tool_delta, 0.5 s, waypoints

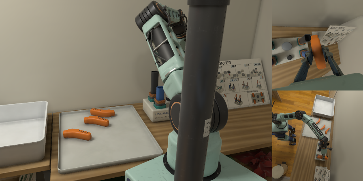R 309 297 1245, 45 80 39, 75 -58 31, 35. Base. Camera 608, 0 35 94, 100 -1 0

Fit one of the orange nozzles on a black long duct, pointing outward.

R508505496506507542465 B500500500
